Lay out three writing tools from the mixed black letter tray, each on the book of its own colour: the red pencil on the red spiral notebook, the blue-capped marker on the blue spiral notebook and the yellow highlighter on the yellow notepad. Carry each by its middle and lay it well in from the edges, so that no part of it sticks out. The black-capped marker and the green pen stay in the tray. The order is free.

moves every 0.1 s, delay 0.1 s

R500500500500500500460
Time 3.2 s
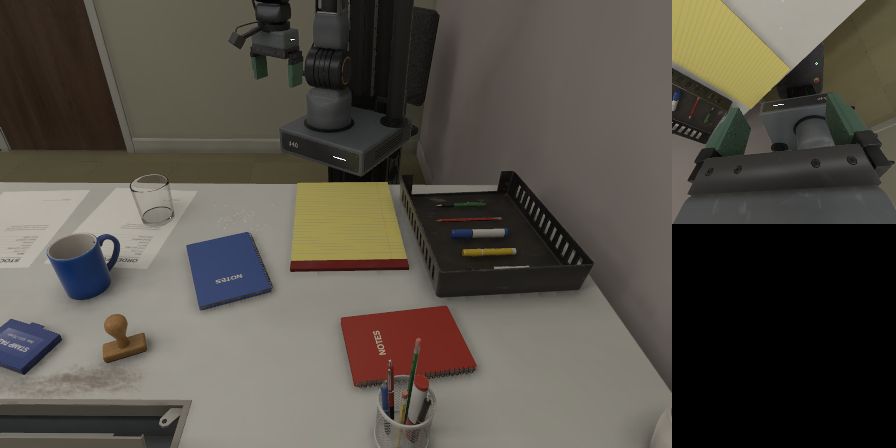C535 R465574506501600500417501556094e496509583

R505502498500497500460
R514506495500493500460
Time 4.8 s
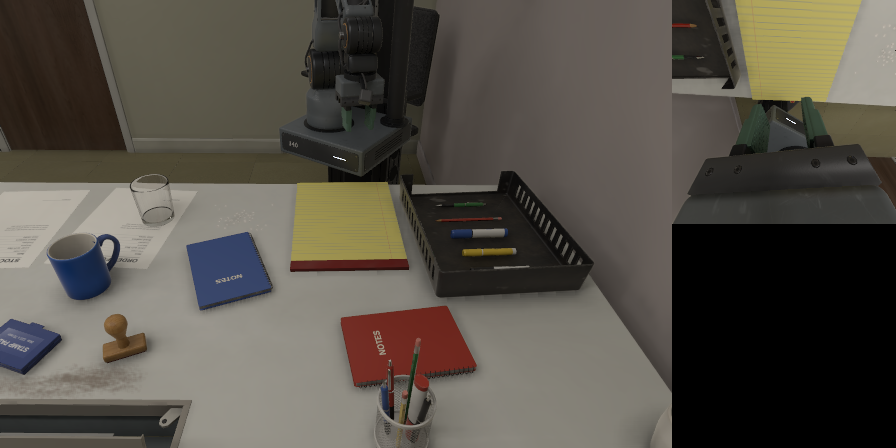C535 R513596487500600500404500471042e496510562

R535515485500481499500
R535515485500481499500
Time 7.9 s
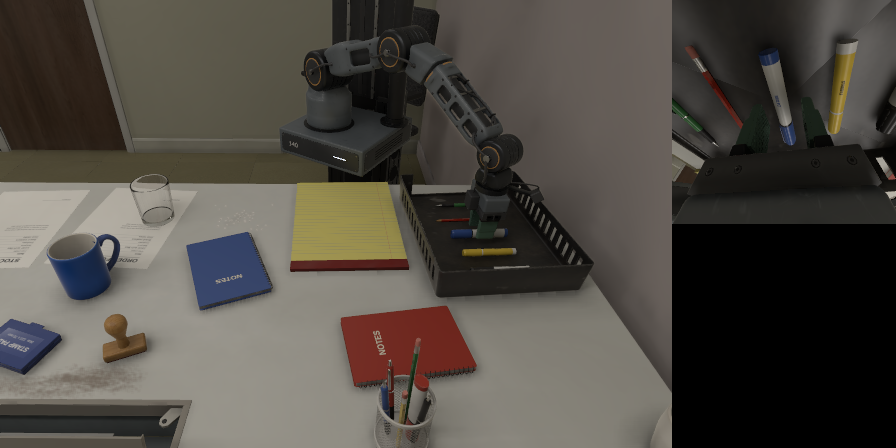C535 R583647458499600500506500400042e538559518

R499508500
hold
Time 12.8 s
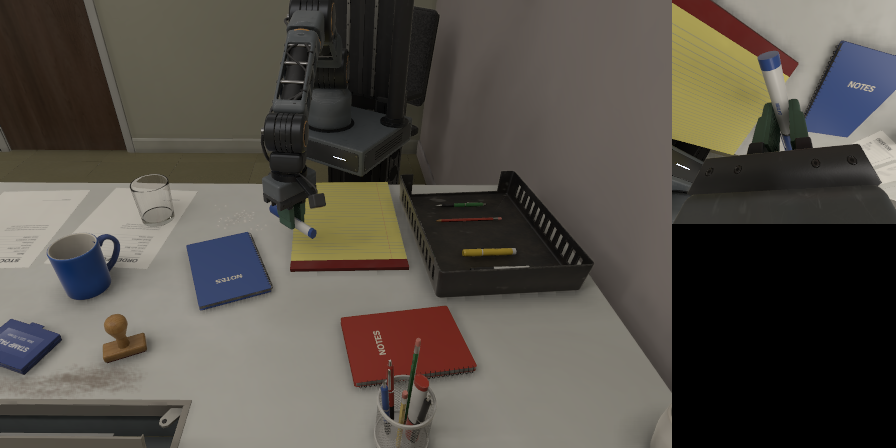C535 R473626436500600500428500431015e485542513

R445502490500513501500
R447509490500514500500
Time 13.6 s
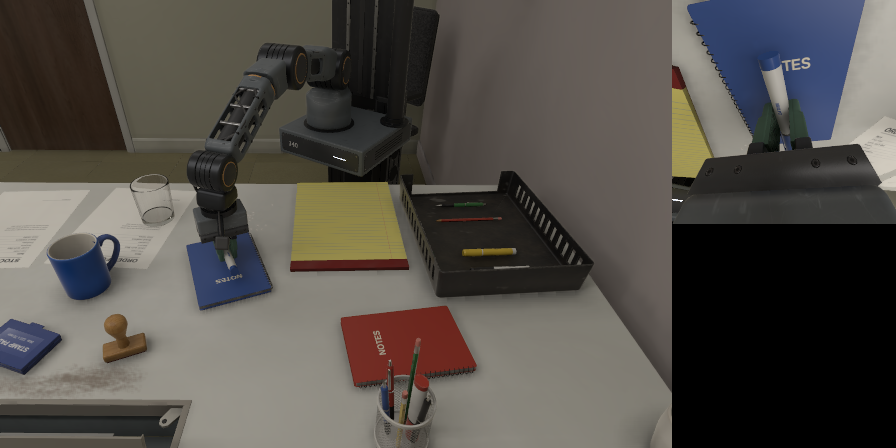C535 R441643430500600500409500459015e468566505

R500514500
R500507500
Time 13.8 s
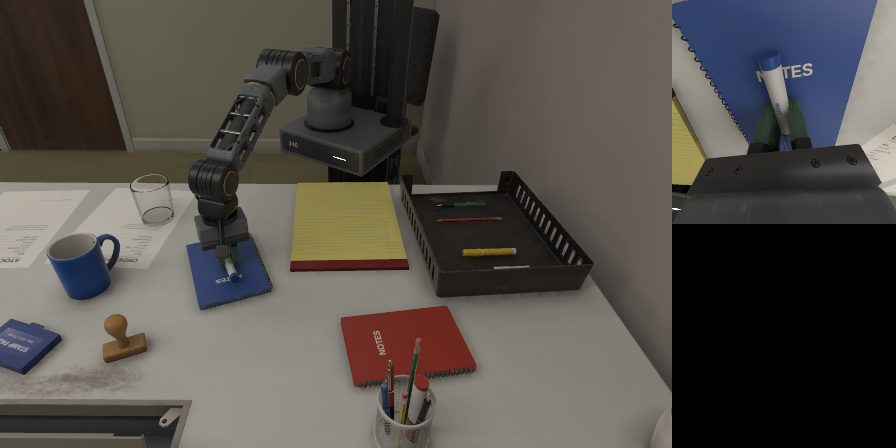C535 R441647429500600500409500459015e468569505

hold
hold
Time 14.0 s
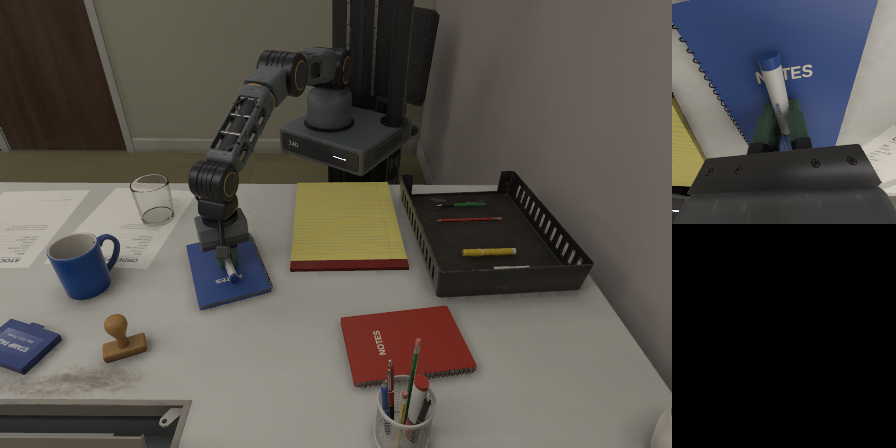C535 R441647429500600500409500459015e468570504

R501503501500500500523
R501501501
R501500501
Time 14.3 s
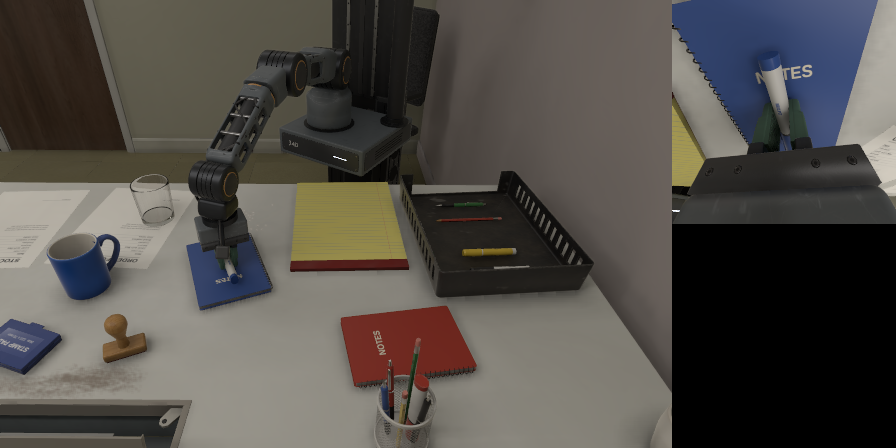C535 R441647429499600500409499459015e468570505

hold
hold
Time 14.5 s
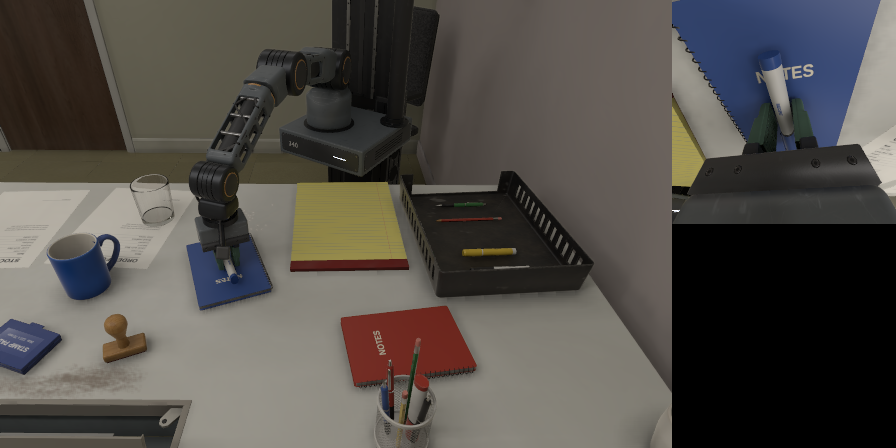C535 R441647430500600500409500459027e468569505

hold
hold
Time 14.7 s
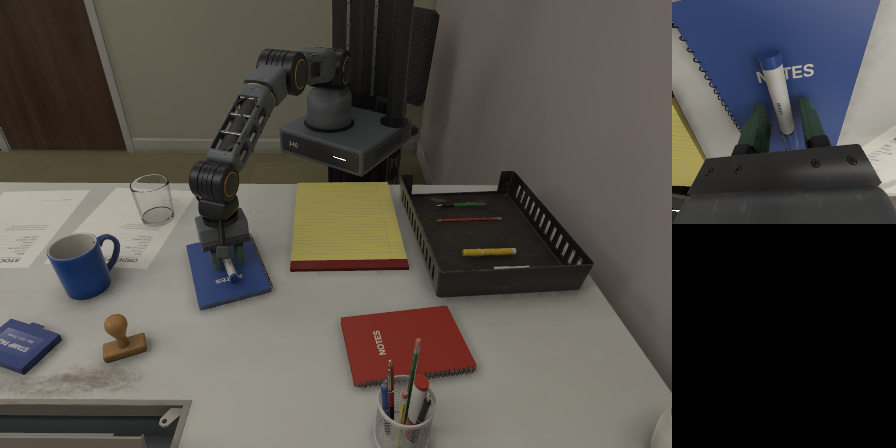C535 R441647430500600500409500459038e468569505

R500498500
R500490500
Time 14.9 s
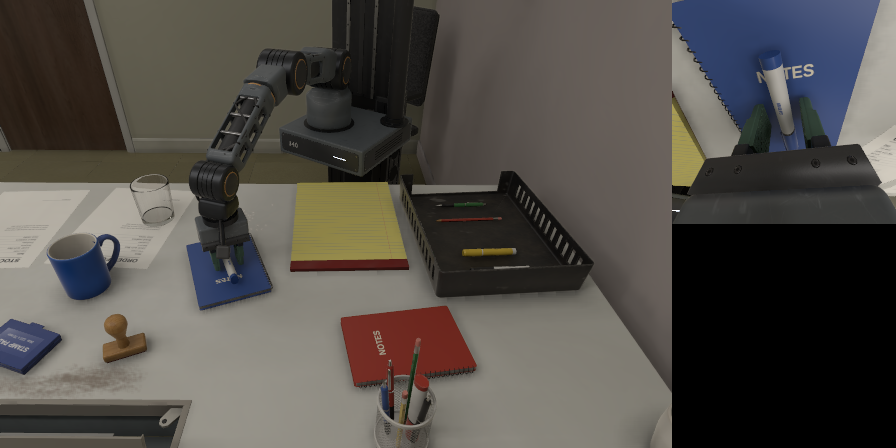C535 R441647430500600500409500459038e468569505

R500480500
R503466500500498500500
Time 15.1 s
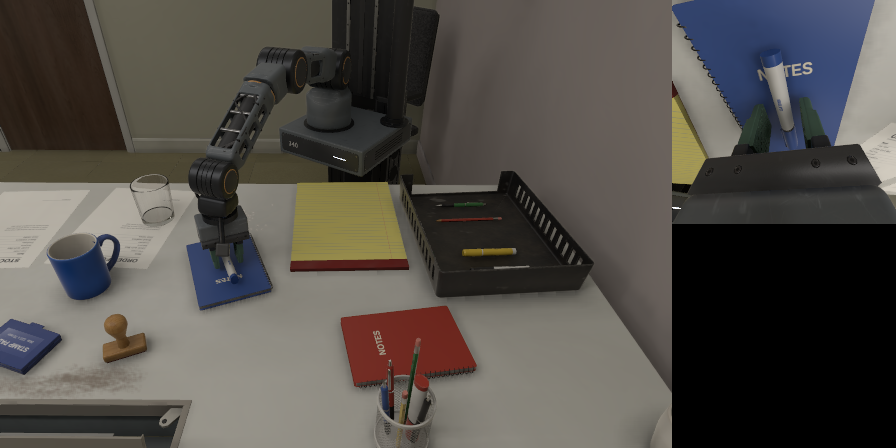C535 R441644429500600500409499459038e468568505

R509458501500496500500
R523458502500492500500
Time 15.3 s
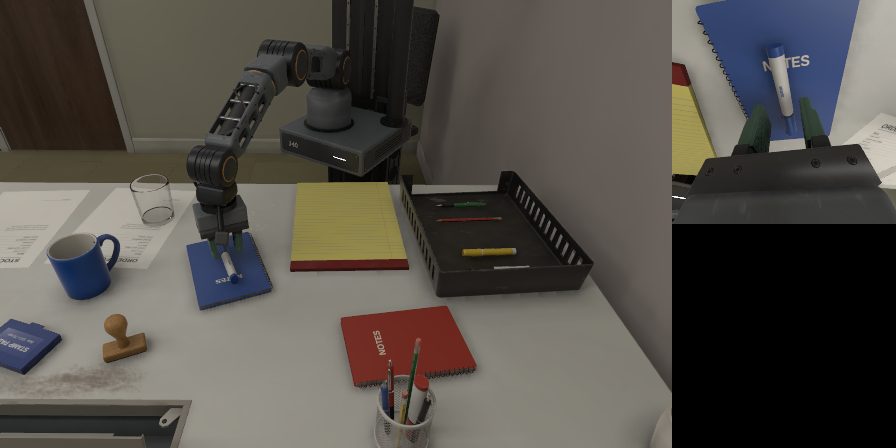C535 R442637429500600500410499457038e468564506

R537467503501489500500
R548480503501487500500
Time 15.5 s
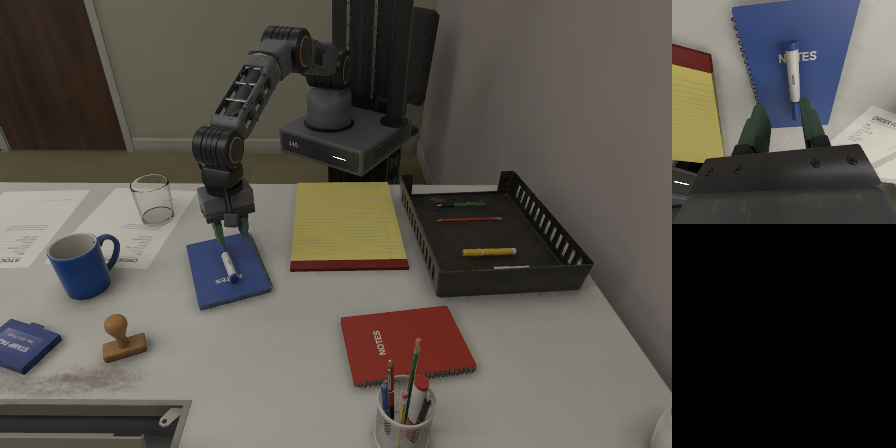C535 R447628430500600499413499451038e471557508

R552492504500486500500
R554498505500486499500
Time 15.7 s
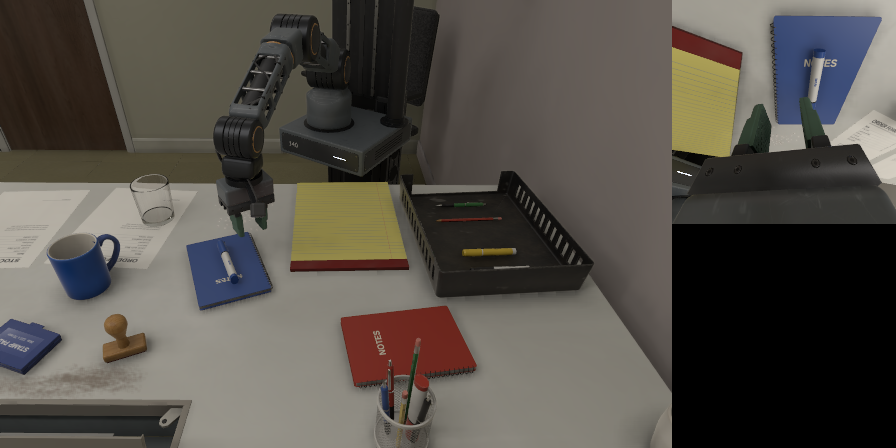C535 R458625431499600500418499443038e476552509

R555500504500487499500
R555500504500487500500
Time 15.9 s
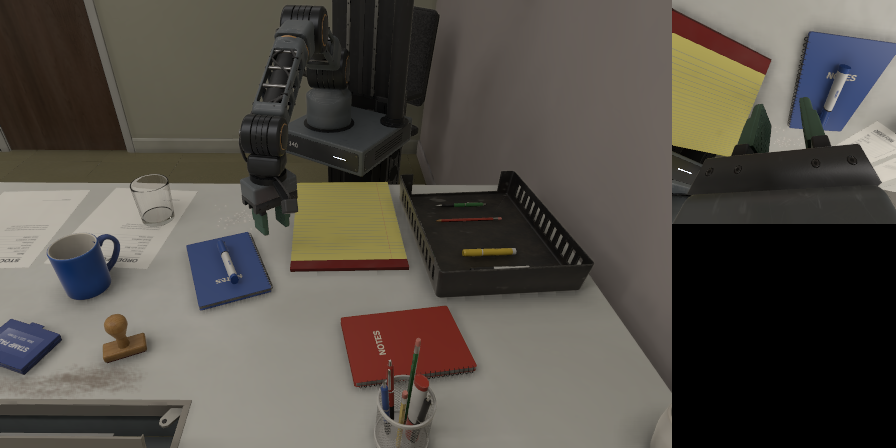C535 R469625432500600500424500435038e481547510

R555500504500487500500
R555500505500487500500
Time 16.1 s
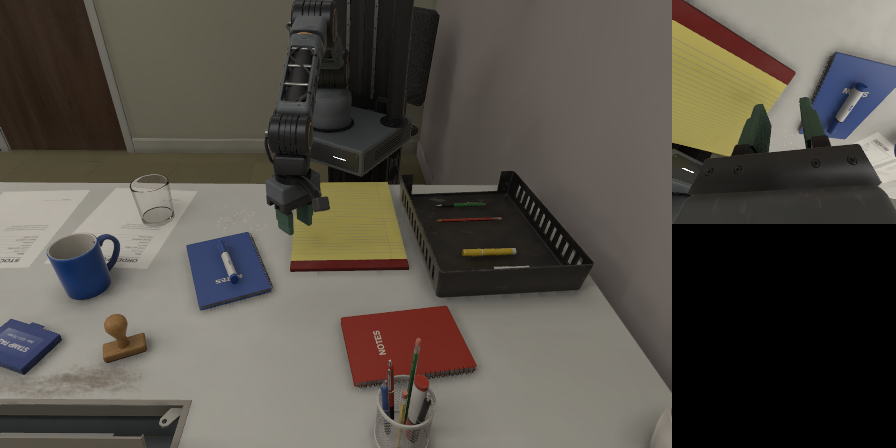C535 R481625433499600500430499428038e486545511

R555501504500487500500
R555501505501487500500
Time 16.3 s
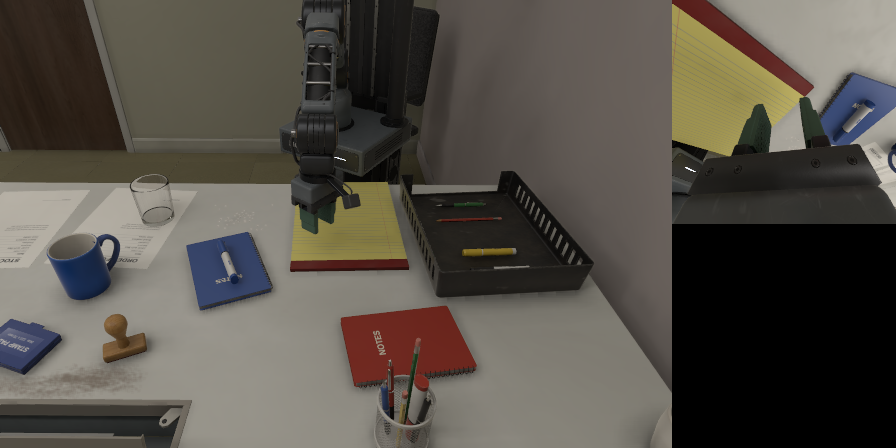C535 R492625434499600499437499422038e492543512

R554500505501487499500
R554500505500487499500
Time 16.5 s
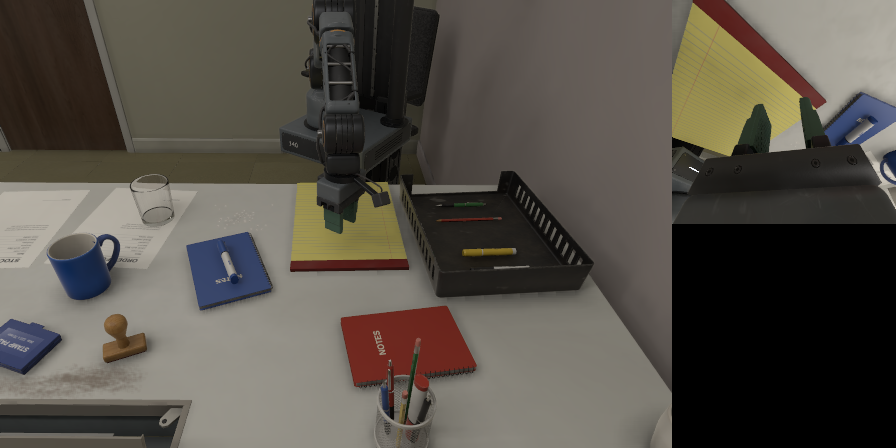C535 R504625435499600500445500416038e497543512

R554500504500487500500
R555501504500487500500
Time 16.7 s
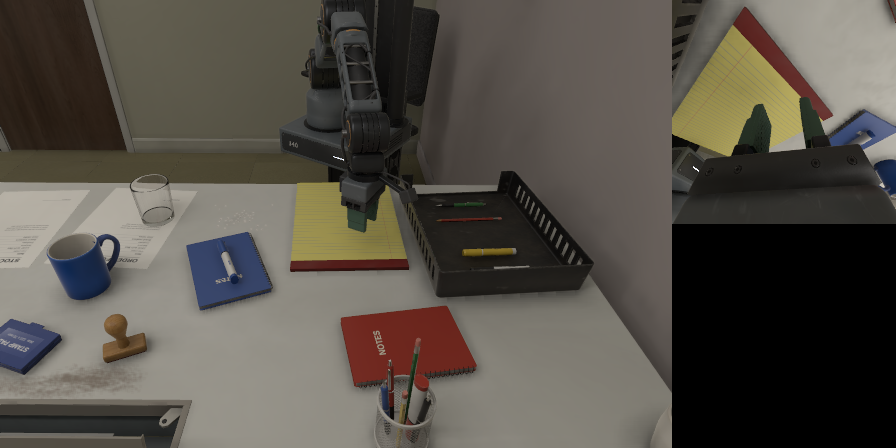C535 R515625436500600500453500412038e502543512

R555501504500486500500
R555501505500486499500
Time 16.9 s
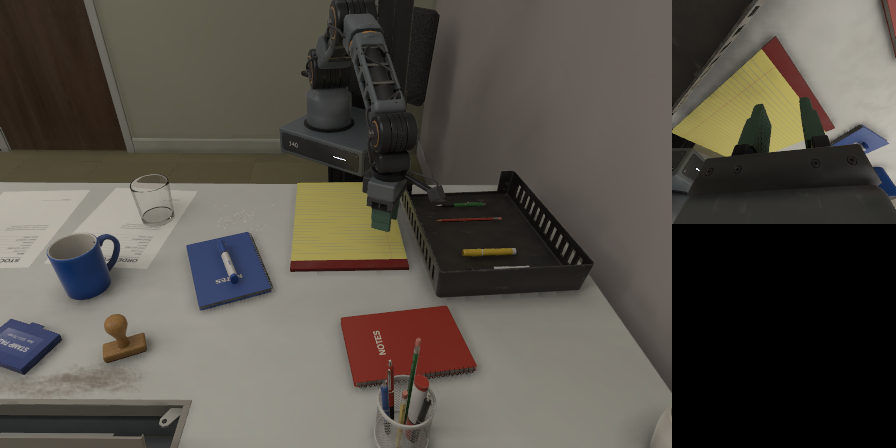C535 R527625436499600500462500408038e507544513

R555500505500487499500
R554501504500487500500
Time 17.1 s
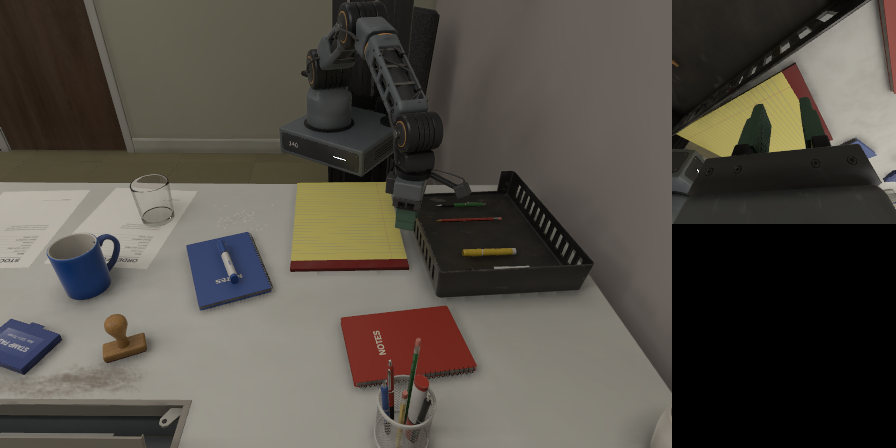C535 R538625437500600500472500404038e513546513

R554501504500487500500
R555502505500487500500
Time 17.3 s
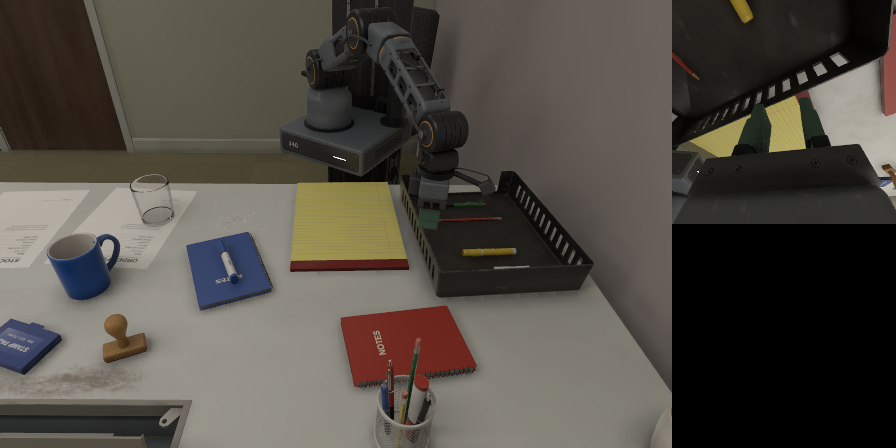C535 R550626438499600500481500402038e518549513

R554504505500487499500
R550512504500487499500
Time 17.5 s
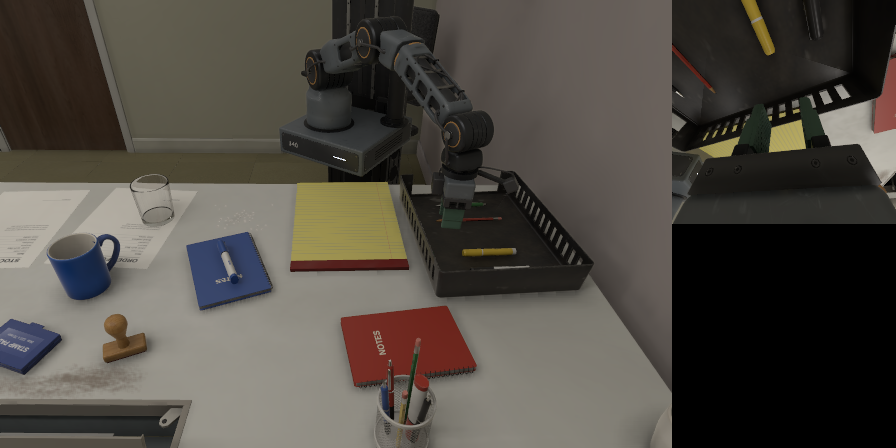C535 R561626439499600500490500400038e524554513

R544519503500488500500
R533521503500492500500
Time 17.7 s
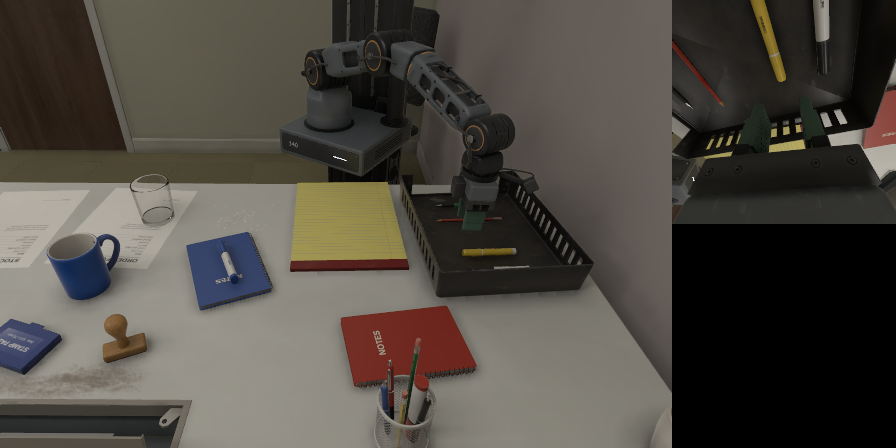C535 R571629440500600500500500400038e529560512

R522517502500496499500
R510509501500498499500
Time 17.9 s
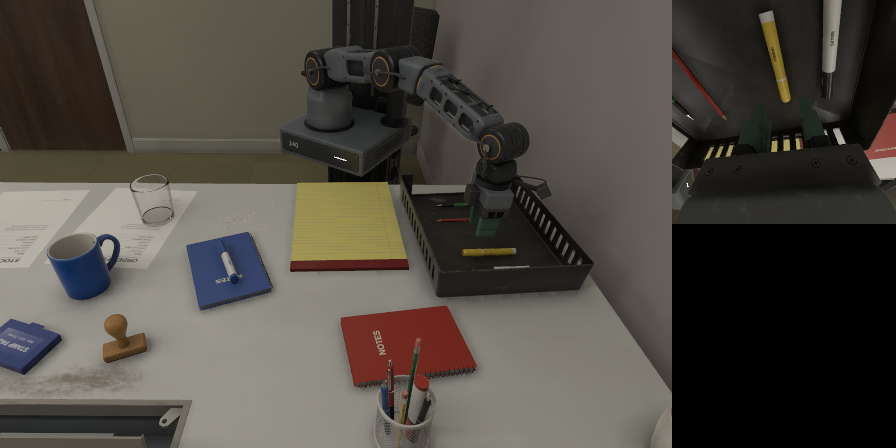C535 R578633441499600500505500400038e533569512

hold
R500500500
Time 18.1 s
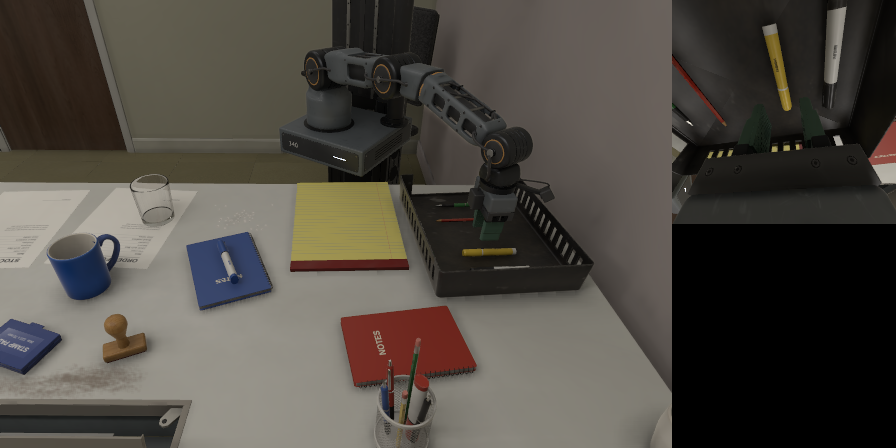C535 R579635441500600500506500400038e535573511

hold
R500501500
R503506500
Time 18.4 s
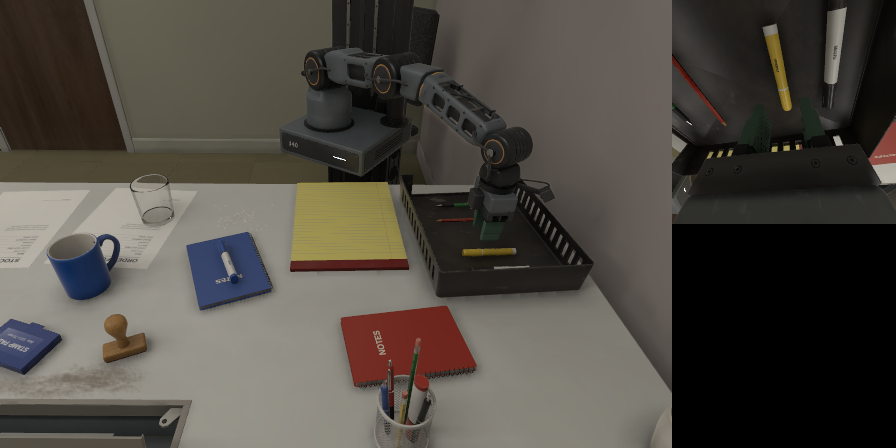C535 R579635441500600500506500400038e535573511

R506512500
R509520500
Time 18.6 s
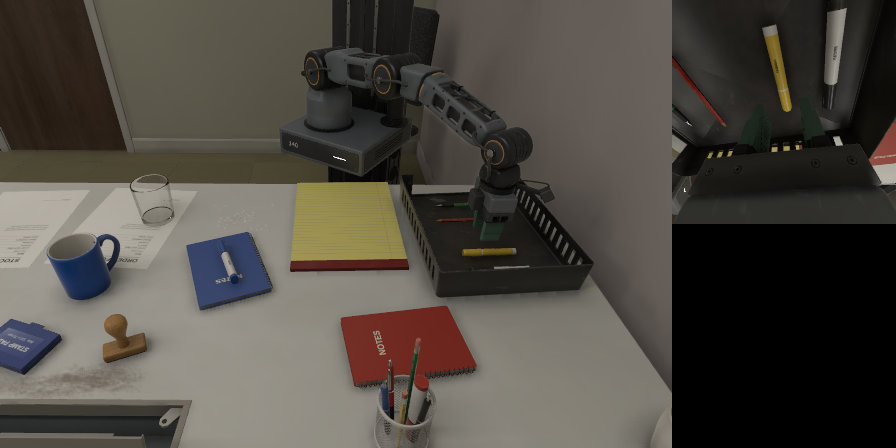C535 R580635441500600500506500400038e535574511

R510524500
R508524501e504546501
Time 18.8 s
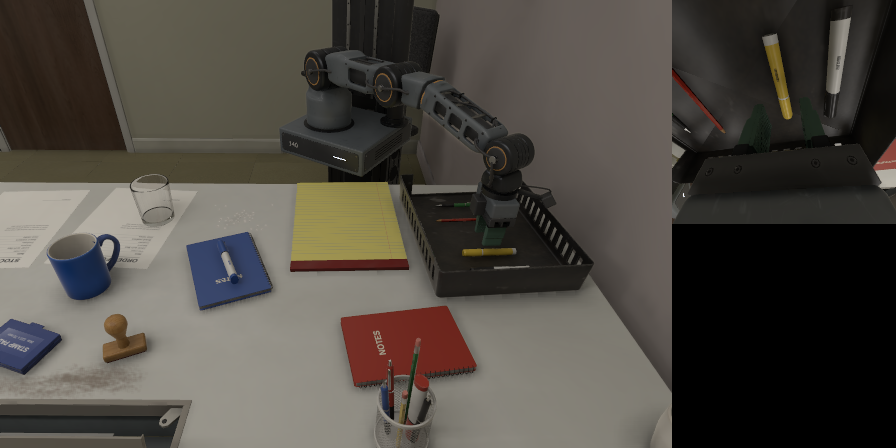C535 R582639441500600500506500400038e536580511

R504520502499500500500e502524502
R501514501e502510501
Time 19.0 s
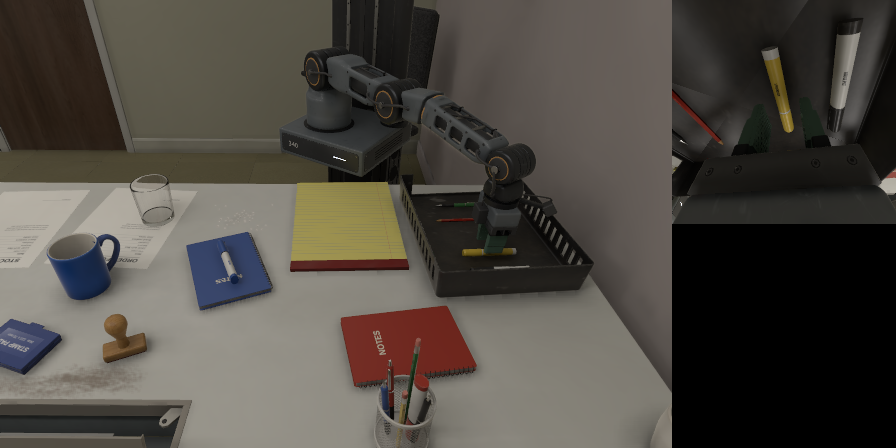C535 R584645441500600500506500400038e537590511

R500509501e501507500
Re500510500
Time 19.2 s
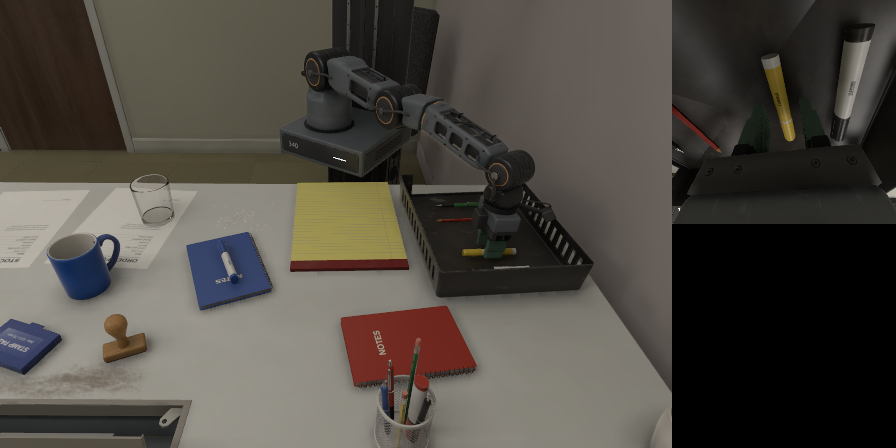C535 R584647441500600499506499400038e537592512

R500502500
hold
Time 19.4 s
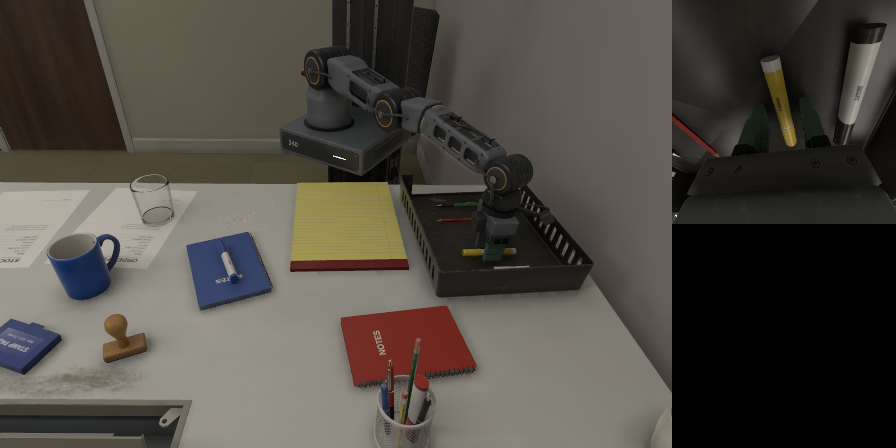C535 R584649441500600500506500400038e537594512

hold
hold
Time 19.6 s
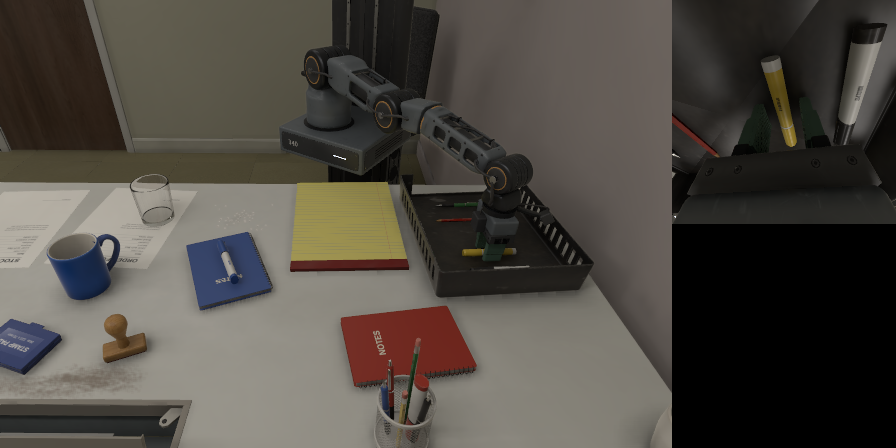C535 R584649441500600500506500400038e537595512

hold
R500500500500500500462
hold
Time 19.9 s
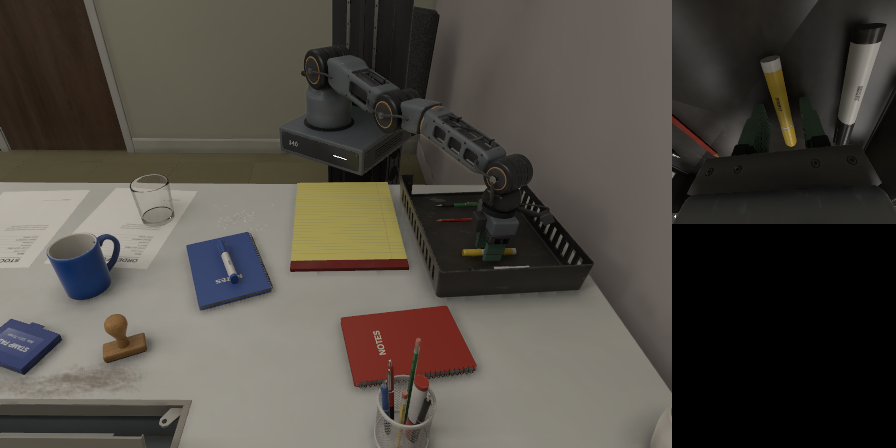C535 R584649441500600499506499400038e537595512

hold
hold
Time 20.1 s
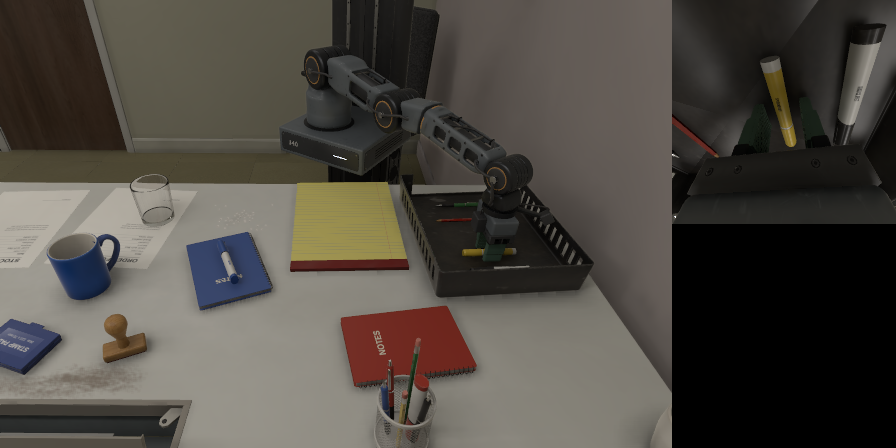C535 R584649441500600499506499400038e537594512

hold
hold
